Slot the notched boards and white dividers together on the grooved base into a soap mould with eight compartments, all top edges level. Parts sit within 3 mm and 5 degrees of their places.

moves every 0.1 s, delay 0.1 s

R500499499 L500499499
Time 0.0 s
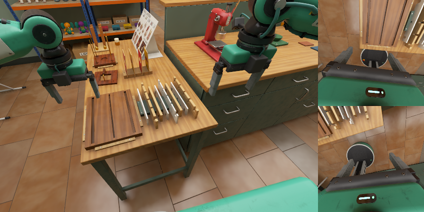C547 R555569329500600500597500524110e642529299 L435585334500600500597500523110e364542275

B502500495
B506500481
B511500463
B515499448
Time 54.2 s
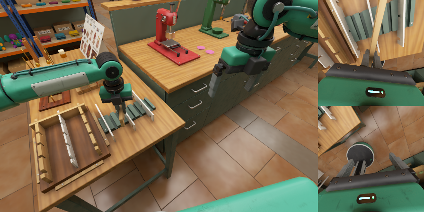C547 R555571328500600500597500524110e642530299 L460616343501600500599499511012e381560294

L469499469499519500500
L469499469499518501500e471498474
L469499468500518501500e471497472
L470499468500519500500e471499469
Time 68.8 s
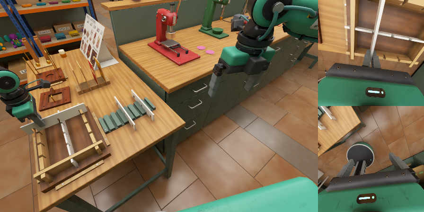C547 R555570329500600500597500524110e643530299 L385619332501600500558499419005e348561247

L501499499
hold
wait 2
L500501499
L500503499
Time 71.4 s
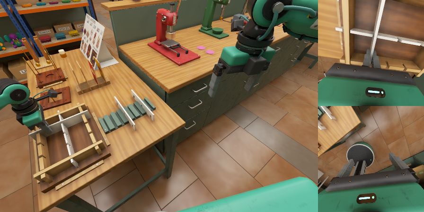C547 R555570329500600500597500524110e643530299 L385631332501600499558499419005e348566247

L500504499
L500504499
hold
hold
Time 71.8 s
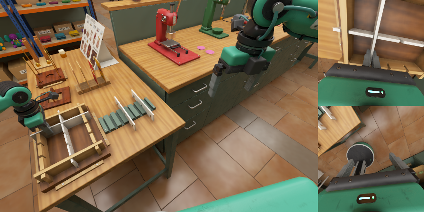C547 R555570329500600500597500524110e643530299 L385633332501600500558499419005e348567247

hold
L501500499500500500514
hold
hold
hold
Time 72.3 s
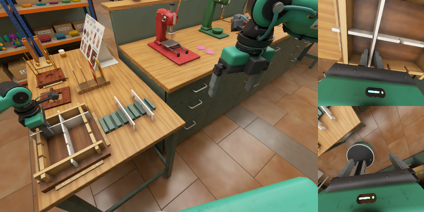C547 R555570329500600500597500524110e643530299 L386633332501600500558499419019e348567247

L500498499
L500497499
L500494499
L500484499
L502473500501499500500e500488502
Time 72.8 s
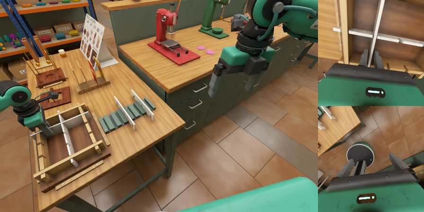C547 R555570329500600500597500524110e643530299 L385630332501600500558499419019e348566247

L509468502501493500500
L518471504500486500500
L528481506499482500500
L535491508500481500500
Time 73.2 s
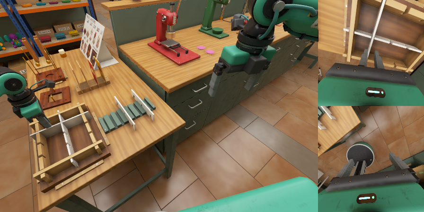C547 R555570329500600500597500524110e642529299 L390619333501600500569499427019e348562249

L537498509500481500500
L538499509500481500500
L537499509500481500500
L538499509500480500500e516498529
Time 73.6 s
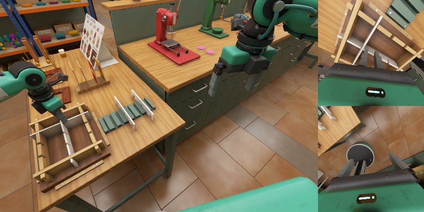C547 R555570329500600500597500524110e642529299 L406618337501600500586499449019e353562259

L537499509500480500500
L538499509500480500500
L538499509501480500500
L537500509501481500500
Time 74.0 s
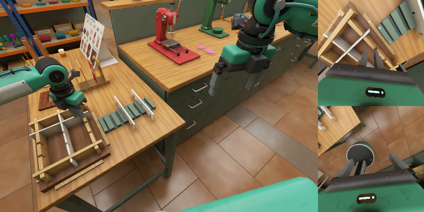C547 R555569329500600500597500524110e642529299 L421618342500600500597500476019e359561271

L536499509500481499500
L537499509500480499500
L537499508500480500500e523499525
L537499508500481500500e524498524
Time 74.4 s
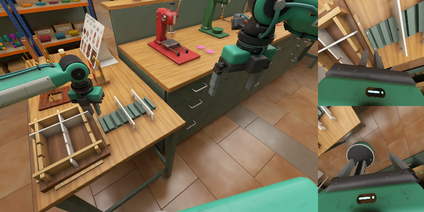C547 R555569329500600500597500524110e642529299 L439618347500600500600500508019e370562284

L537499509501481500500e526500524
L537500509501481500500e528501524
L537501509500480499500e529502523
L536500509500480499500
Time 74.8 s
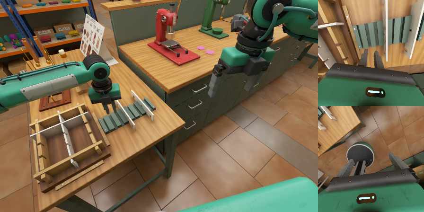C547 R555571329500600500597500524110e642530299 L452619351500600500595500532019e378563292

L533507507500481500500
L529515506501482500500
L517528504501488500500
L506538501
